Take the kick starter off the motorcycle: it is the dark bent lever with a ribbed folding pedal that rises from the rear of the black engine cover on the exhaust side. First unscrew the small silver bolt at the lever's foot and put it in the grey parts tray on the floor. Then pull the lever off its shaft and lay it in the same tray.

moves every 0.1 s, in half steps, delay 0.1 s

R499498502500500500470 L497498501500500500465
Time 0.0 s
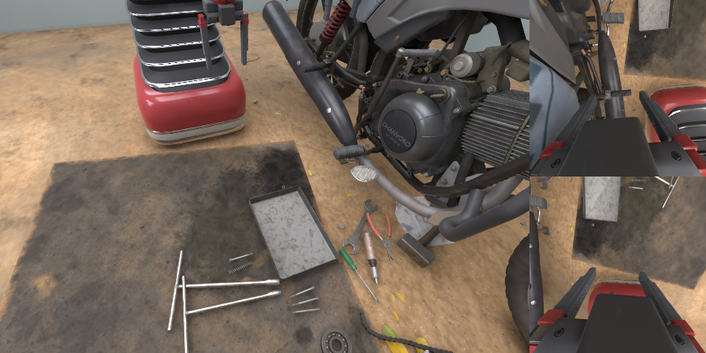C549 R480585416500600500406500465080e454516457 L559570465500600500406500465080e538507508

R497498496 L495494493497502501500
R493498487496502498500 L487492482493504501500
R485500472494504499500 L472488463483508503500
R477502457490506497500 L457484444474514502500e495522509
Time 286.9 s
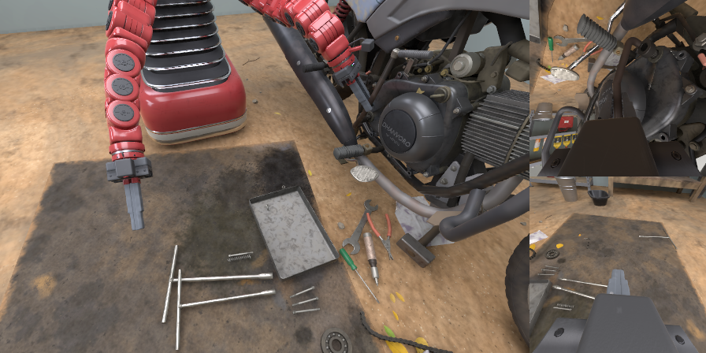C549 R439627321521553418403500475000e423567421 L585612415565568466550496586015e523570484

L511494505501500498500
L508492506
L506490505
L506490505
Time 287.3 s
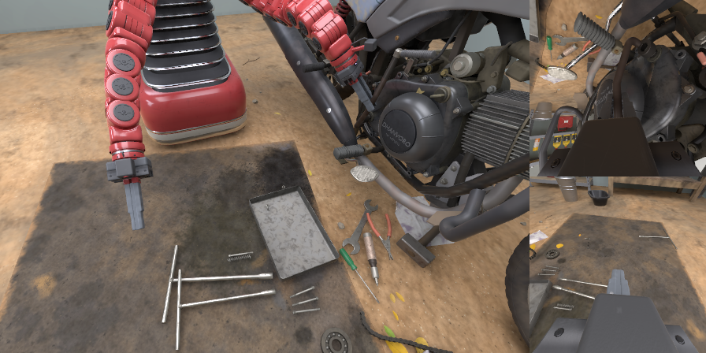C549 R439627321521553418403500475000e423567421 L587612415564568466550496586015e523570485

L509492505
hold
hold
hold
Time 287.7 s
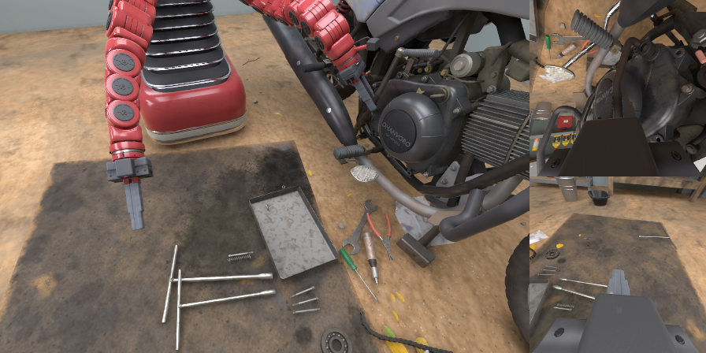C549 R439627321521553418403500475000e423567421 L588612416564568466550496586015e524570485

L499492502502500496508
L501492503
L503490504502492496500
L501490503501484498508
L502488501502474496500
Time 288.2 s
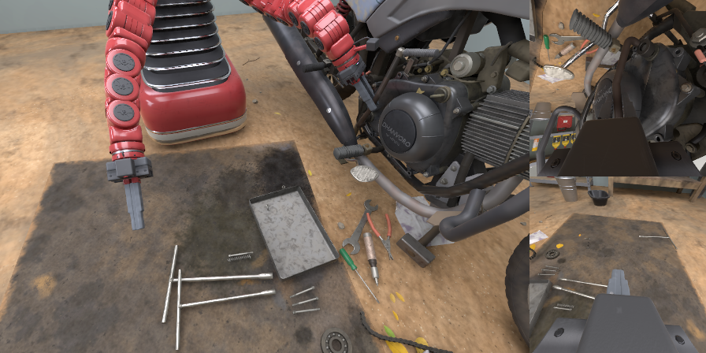C549 R439627321521553418403500475000e423567421 L588612416565568467549495587016e524570485

L501486503502466496500
L503484504501460494508
L503482504501458494500
L501480503501458494500
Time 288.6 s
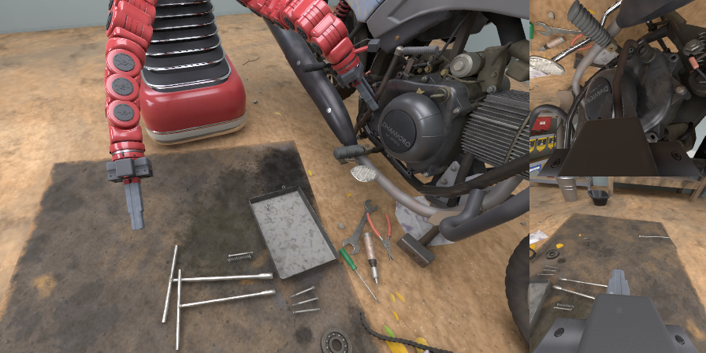C549 R439627321521553418403500475000e423567421 L589611416571567480531495595016e520569475

L501484503500456496508
L501480503500456496500
L499484506502454496500
L498488508502456496500
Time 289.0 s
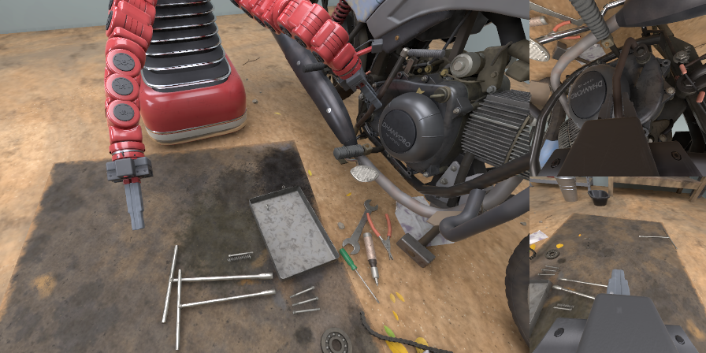C549 R439627321521553418403500475000e423567421 L590608417576565503501494600016e511564455

L494490508502458496500e455444390
L492492507502464496500e476448402
L494492504501468498500
L497490501501476498500
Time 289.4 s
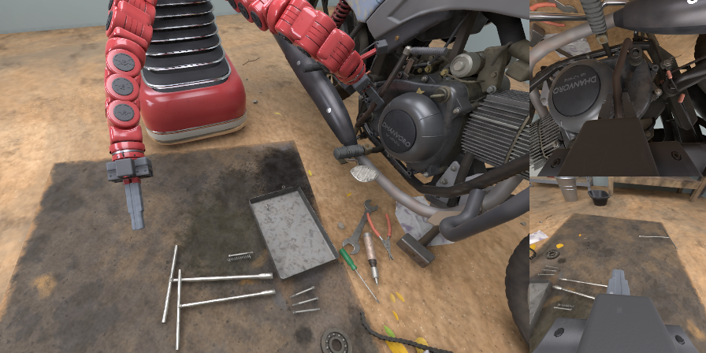C549 R439627321521553418403500475000e423567421 L590608418574563522478493597016e506557440

L500488500499484497500
hold
L499496502
L499496502
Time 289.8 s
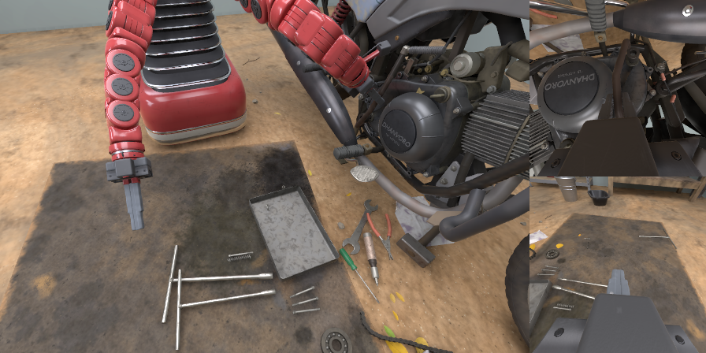C549 R439627320521553418403500476000e423567421 L590607418572562531466493594016e507551432

R499498502
hold
L497496501500500500490
hold
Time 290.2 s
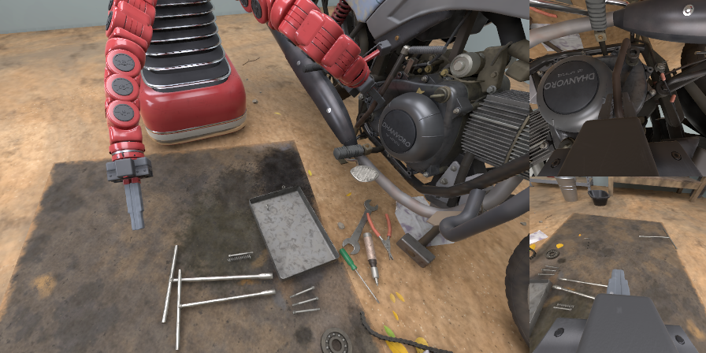C549 R439627321521553418403500475000e423567421 L590607418572562530466493594016e507551432

hold
L499496502
L496496503
L491496500
L482496495
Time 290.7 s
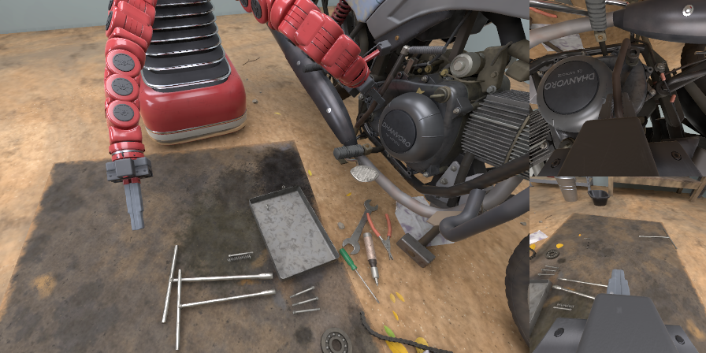C549 R439627321521553418403500475000e423567421 L590607418572562530466493594015e507551432

L463492488
L445488481
L425478471497498501500
L414474465492494503500
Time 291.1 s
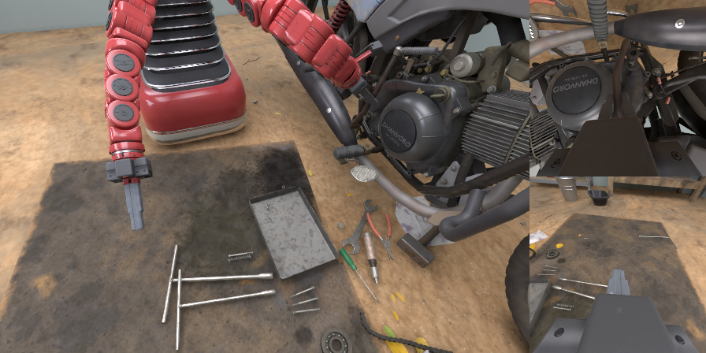C549 R439627321521553418403500475000e423567421 L582606415572563530466493594015e503553432

L419482456483488507500
L431500456476482512500
L446512452470478514500
L456518455468476515500
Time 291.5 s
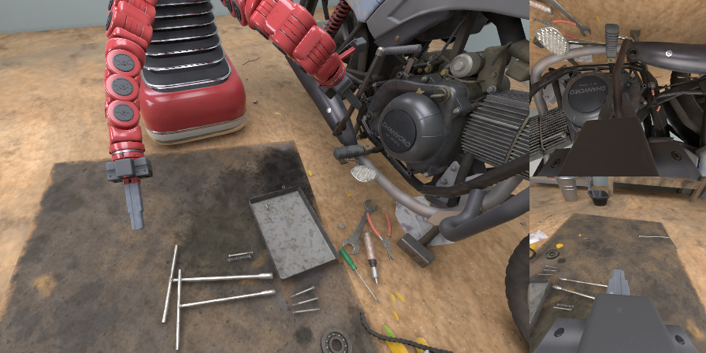C549 R439627321521553418403500475000e423567421 L568605407565571528459502591015e497552430

L463518454465476516500
L464520457465476516500
L466520458467478517500
L466520458468478515500
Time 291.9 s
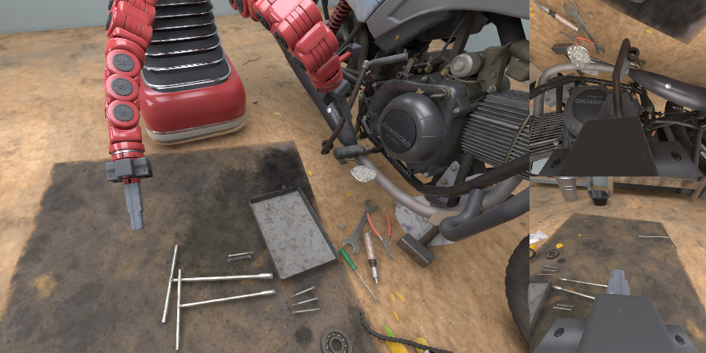C549 R439627321521553418403500476000e423567421 L561610399553582520444516581015e498547427

L466520456468478515500
L465520455468476515500
L466518456467476517500
L464518457467478517500
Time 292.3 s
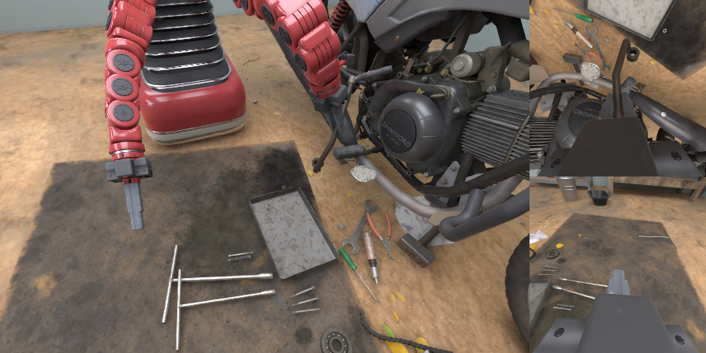C549 R439627321521553418403500475000e423567421 L555615390542590508431526567015e501546427

L466518458467478517500
L466520456468478515500
L467518454469478516500
L467516454467478517500
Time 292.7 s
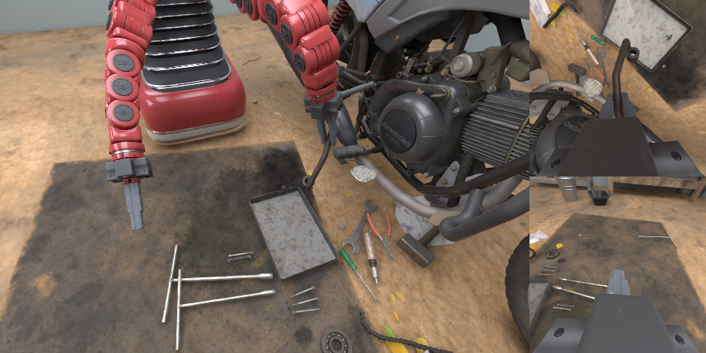C549 R439627321521553418403500475000e423567421 L549620382532594493419531550015e503549430

L469514455467478517500
L468516457467476517500
L469516455468478515500
L469516455467478517500
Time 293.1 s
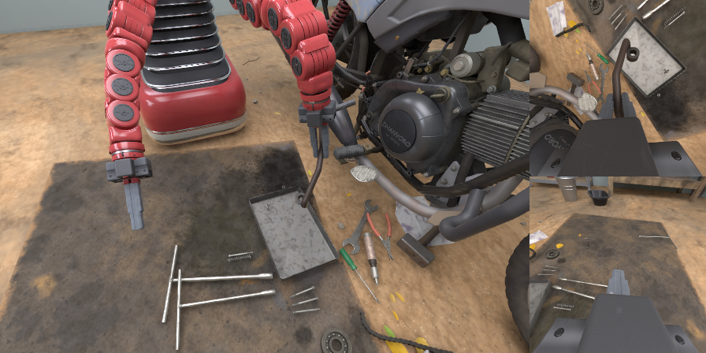C549 R439627321521553418403500475000e423567421 L543624373524594477410530530015e504554433

L470514453467478517500
L467514454467478517500
L469514455468478515500
L471514460469478516500
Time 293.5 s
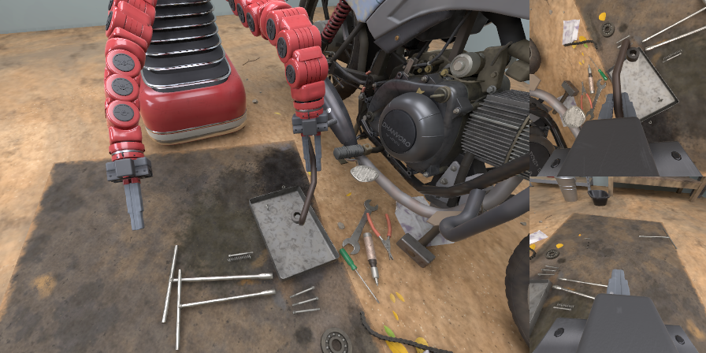C549 R439627321521553418403500475000e423567421 L537628364519590460404525510015e504561437

L475510465473482513500
L479504471478486511500
L486502479486490506500
L491498486489494503500
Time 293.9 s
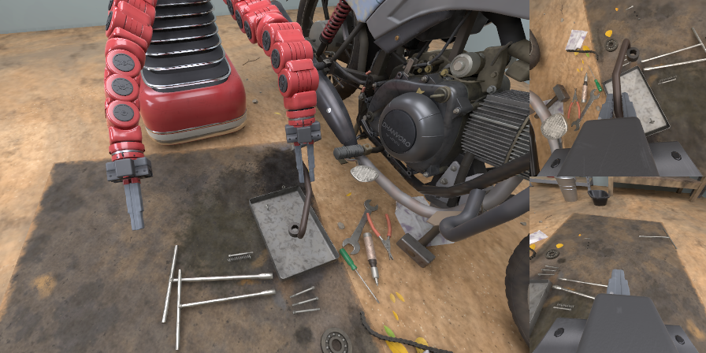C549 R439627321521553418403500475000e423567421 L533631357517583447402516495015e502567439

hold
L497496501
L499496502
hold
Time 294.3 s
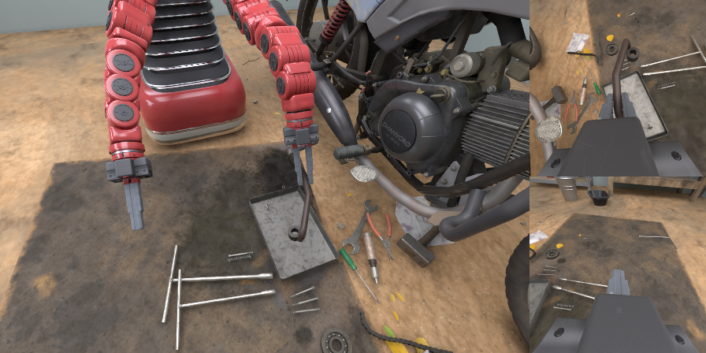C549 R439627321521553418403500475000e423567421 L532631357517582445401516493015e502568440

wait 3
R502500501 L499496502
R502508501e502512496 L499504502e501506498
R499520502e501524498 L499518502e501520498
R499534502e501538498 L499532502e501532498
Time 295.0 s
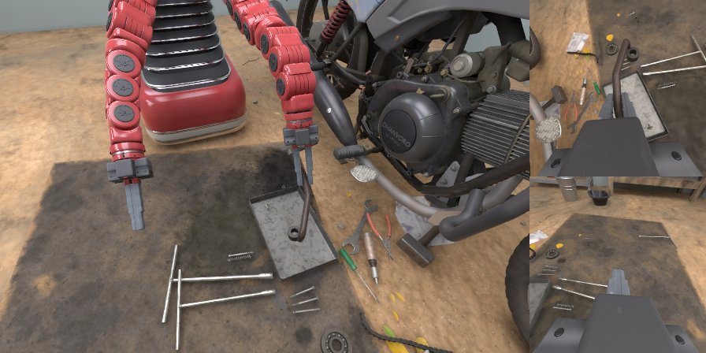C549 R439628320521553418403500476000e423569421 L532632357517582446401516493015e502569440

R499546502e496550498 L499542502e500540496
R500548500e497552496 L500544500e500540496
R497544501e498550499 L500540500e500542496
R498542499e499548497 L500538500e499546497
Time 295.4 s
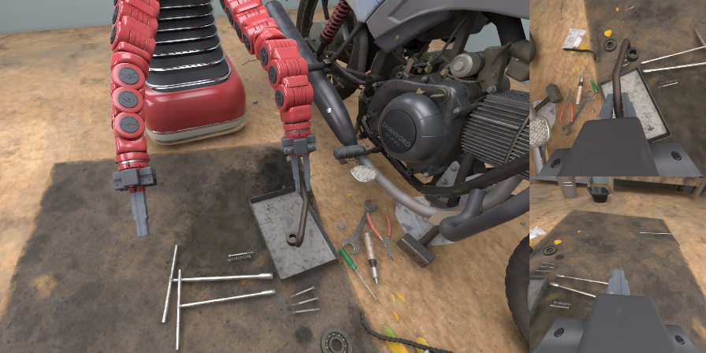C549 R439637321521554418403500475000e422578421 L532641357517582446401516493015e502577439

R499544502e501550498 L500540500e501548498
R500546500e501550498 L500544500e501548498
R499542502e501548498 L500540500e501546498
R499542502e500548500 L499540502e501546498
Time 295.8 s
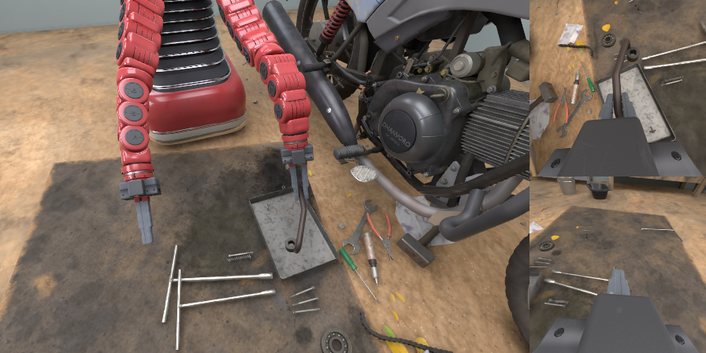C549 R439646321521553418403500475000e422587421 L532650357517582446401516493015e502586439

R499540502e500546500 L499538502e501544498
R500540500e501546498 L500536500e501544498
R500544500e499550497 L500540500e501546498
R500544500e501548498 L500540500e501546498
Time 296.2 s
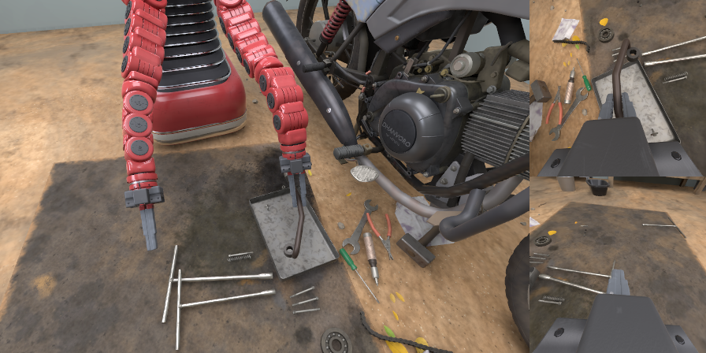C549 R439653321521553418403500475000e422593421 L532657357517582446401516493015e502592439

R499542502e501548498 L499540502e500546500
R499542502e501548498 L499538502e501546498
R499542502e500548500 L499540502e501546498
R500544500e501548498 L500540500e501546498
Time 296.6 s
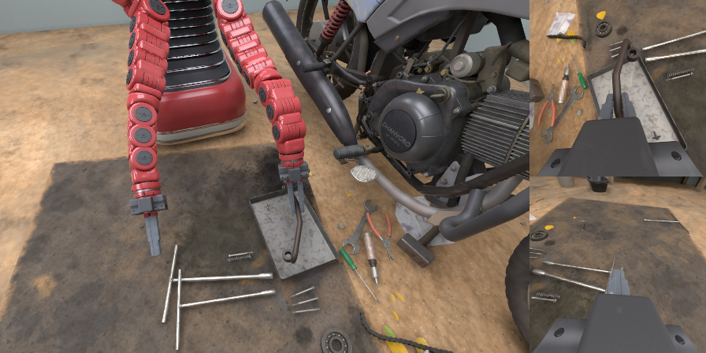C549 R439662321521553418403500475000e422602421 L532666357517582446401516493015e502601439

R500542500e501548498 L500540500e501546498
R500538500e503544499 L500534500e502546501
R499526502e504534500 L499524502e502542501
R499514502 L500510500e501526503
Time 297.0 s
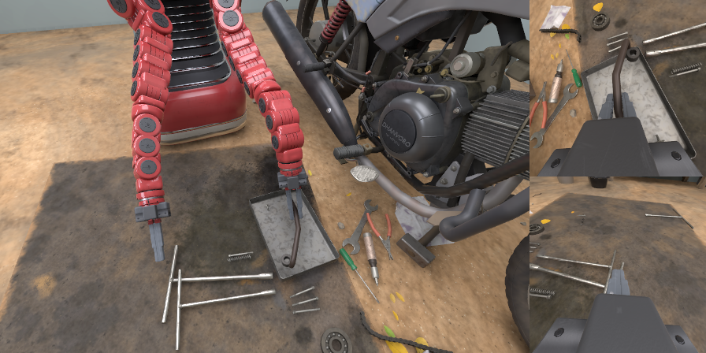C549 R439671320521553418403500475000e422610421 L532674357517582446401516493015e502610439

hold
hold
hold
hold
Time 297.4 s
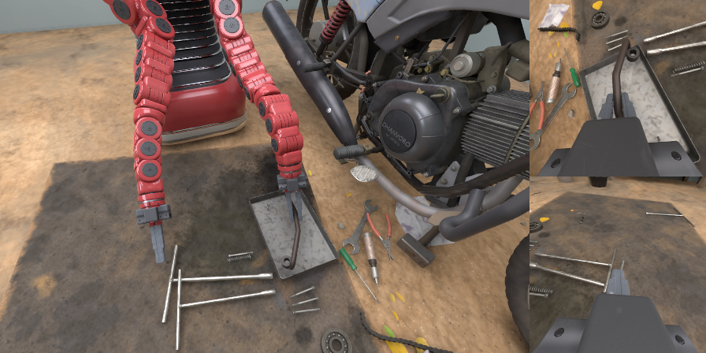C549 R439672320521553418403500475000e423612421 L533676356517582445402516493015e502613440

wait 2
L497496501
L496496500499498497500
L494498499497498496500
L492500498496498494500
